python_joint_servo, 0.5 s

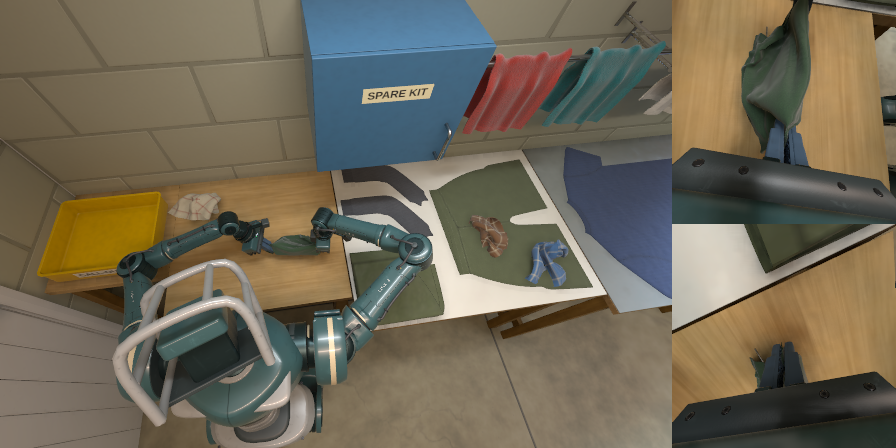R joints 112 50 -119 114 -82 74 -25, 416 -220 58, 0 0 -100, -99 11 0, 5. L joints 73 27 -76 101 90 -71 -27, 428 -27 57, -6 -51 -86, -99 11 0, 4. Torso joints 322. Base. Camera -56 -201 1080, 49 -6 -87, -9 -100 2
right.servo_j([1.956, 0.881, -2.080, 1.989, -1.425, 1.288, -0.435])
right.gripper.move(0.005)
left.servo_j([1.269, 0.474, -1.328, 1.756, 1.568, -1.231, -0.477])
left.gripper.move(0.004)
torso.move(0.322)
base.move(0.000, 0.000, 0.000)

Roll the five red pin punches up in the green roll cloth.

right.servo_j([1.956, 0.882, -2.079, 1.990, -1.425, 1.289, -0.436])
right.gripper.move(0.004)
left.servo_j([1.171, 0.543, -1.268, 1.774, 1.636, -1.101, -0.595])
left.gripper.move(0.002)
